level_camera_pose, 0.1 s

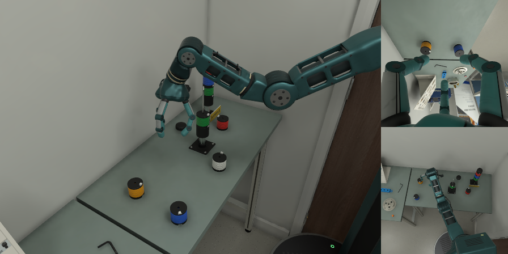R -68 500 714, -11 92 -38, 57 -25 -78, 71, tips 0 -44 152, 38 22 152, -38 22 152. Camera 718, 0 56 83, 100 1 0
R483625428489592462557475422071t500500500i500500500m500500500

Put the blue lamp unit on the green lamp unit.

R485634416473591469541482411072
